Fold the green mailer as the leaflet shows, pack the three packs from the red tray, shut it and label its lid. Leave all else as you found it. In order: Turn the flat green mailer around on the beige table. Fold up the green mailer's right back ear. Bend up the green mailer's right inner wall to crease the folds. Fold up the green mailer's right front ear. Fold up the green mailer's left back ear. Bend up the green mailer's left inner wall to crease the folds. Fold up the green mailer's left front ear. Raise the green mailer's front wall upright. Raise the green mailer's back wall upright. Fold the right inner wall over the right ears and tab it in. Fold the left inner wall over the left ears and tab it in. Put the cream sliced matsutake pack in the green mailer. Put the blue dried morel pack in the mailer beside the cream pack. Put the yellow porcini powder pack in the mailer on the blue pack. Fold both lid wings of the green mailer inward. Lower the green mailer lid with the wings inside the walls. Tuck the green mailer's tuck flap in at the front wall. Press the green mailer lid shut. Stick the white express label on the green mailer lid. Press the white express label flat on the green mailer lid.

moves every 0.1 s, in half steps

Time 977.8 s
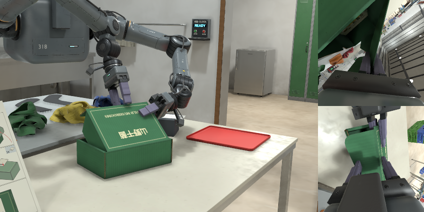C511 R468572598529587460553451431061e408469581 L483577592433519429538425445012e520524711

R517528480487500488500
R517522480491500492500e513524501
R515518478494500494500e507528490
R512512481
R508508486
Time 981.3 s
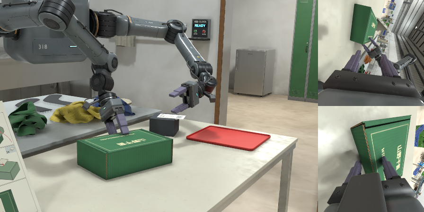C511 R466600600536582457553443437063e416492582 L513575641432528432482404479059e516508741

R499504501500500500496 L535496605482520458500
R499484499 L536510604483522457500
R500466492501500501494 L538520605483520457500
R495450473509500505500 L538524605483520457500e486502523
R486442456514500511494 L538526605483522457500
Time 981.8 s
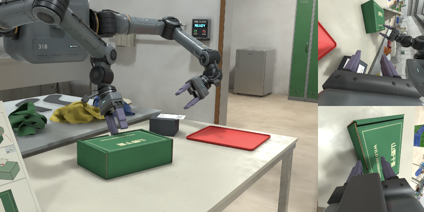C511 R465592596534585460555448435051e412488578 L524578671436545438442418501059e510504752

R474448431522500518500 L536526601485520458500
R464458413529500522494e398460413 L535522591488518461500
R457466406533500523500e396472423 L524518570491514472500
R455468405535500525494e404482439 L517512546494510480500
R458468408533498523500e423488456 L509506522
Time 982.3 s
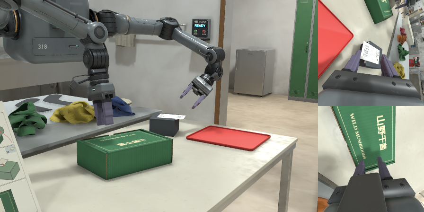C511 R454581572514598487563481424039e387478557 L531583690442555440423438517059e508504756

R461470416530498521494e446492473
R472478437523500516500 L501500501500502500500
R481486459516500512494
R493494482
R497500494501500501494
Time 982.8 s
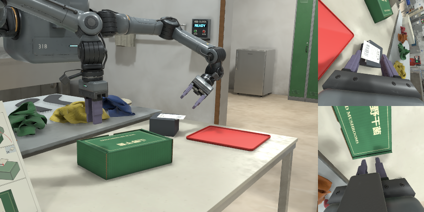C511 R449576560503600503564500423022e379477553 L531583690442555440423438518059e508504756

hold
R500500500500500500494
hold
R501500501500500500494
hold
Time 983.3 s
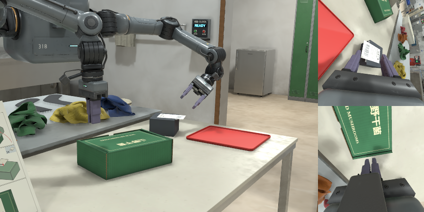C511 R449576560503600503564500423008e378477553 L531583690442555440423438518059e508504756

R500500500500500500497
hold
hold
L497508494
L491520489
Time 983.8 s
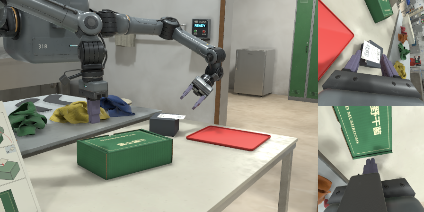C511 R449576560503600503564500423001e378477553 L530584689442555440423438518059e508504756

L484530482
L480534478
L477530478
L478524479
L480520481
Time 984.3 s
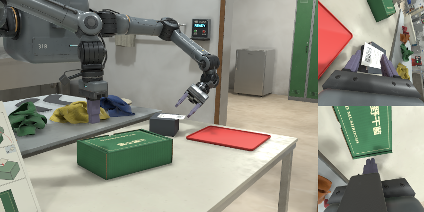C511 R449576560503600503564500423001e379477553 L525592683442555441423438518059e508505756

L484516482
L491510489
hold
L500500500
L500500500500498500494
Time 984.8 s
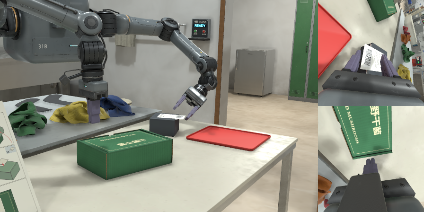C511 R449576560503600503564500423001e379477553 L523594681442555440423438517059e508505756

hold
hold
L500498500500500500494
L500498500500500500494
L500500500500500500494
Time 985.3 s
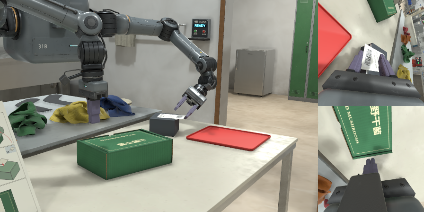C511 R449576560503600503564500423001e378477553 L523594681442555440423438517044e508505756

L500502500500500500494
L500500500500500500494
L499500501500500500494
L497500500500500500494
L496502502500500500494
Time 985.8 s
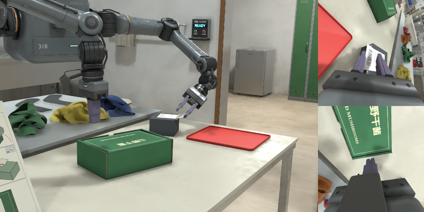C511 R449576560503600503564500423001e378477553 L524593681443556440423439517033e508505756

L493502502501502501494
L493504502501502501494
hold
L490504502501500501494
hold
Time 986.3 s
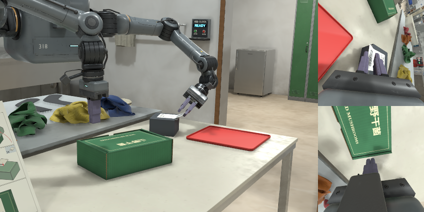C511 R449576560503600503564500423001e378477553 L524593681443556440422439517019e508505756

L489506503500500503494
hold
L486506503501502501495
hold
L486508503503500503497
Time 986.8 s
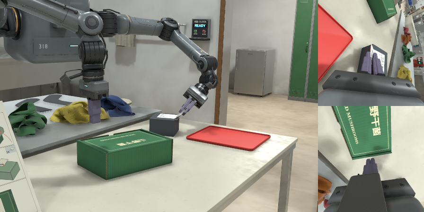C511 R449576560503600503564500423001e378477553 L524593681443556439422440517007e508505757

hold
hold
hold
L490512502501502499497
hold
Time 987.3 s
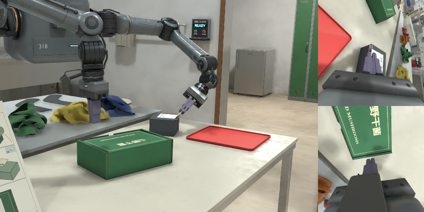C511 R449576560503600503564500423001e378477553 L524592681442554439424438517002e508505756

hold
L493514502503502497504
L493508502
L494496503
L496472502501500496490
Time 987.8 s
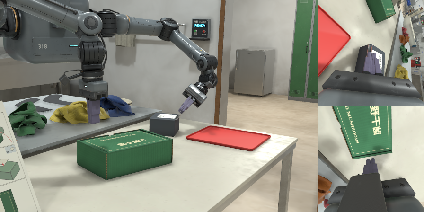C511 R449577559503600503564500423001e378477553 L523590681442555440424438517000e507505757

L497444497
L493430482500496500500
L484428459500490503500
L472444431500482506500
L461460410500476508500
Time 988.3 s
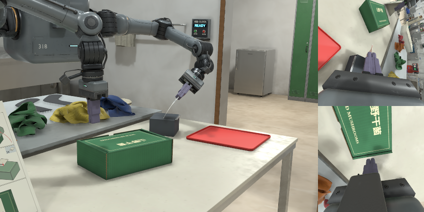C511 R449576560503600503564500423001e378477553 L519574673446555436424436510000e501505764

L454472398500472511500
L452480391499470513500
L451488387499470513500
L449494388497468511500
L448498389497468511500
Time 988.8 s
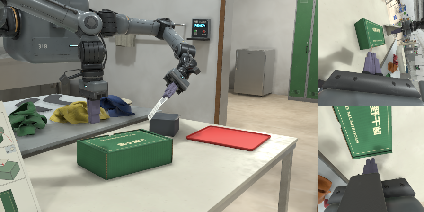C511 R449576560503600503564500423001e379477553 L504569640462549422432428488000e503505762

L448500389496468513500
L449502391495470511500
L449502391496470510500
L447506391496470510500
L444508394495472509500
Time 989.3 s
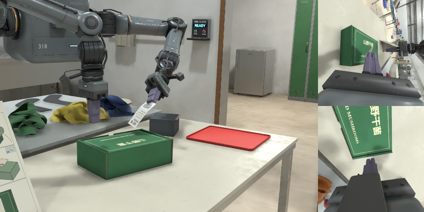C511 R449576560503600503564500423001e379477553 L492569612478543413444421475000e516505740

L441510394495472509500
L441514397495474509500e527530362
L443516401495476509500e514534364
L447516411496478507500e500540376
L459514433496484504500e492534404
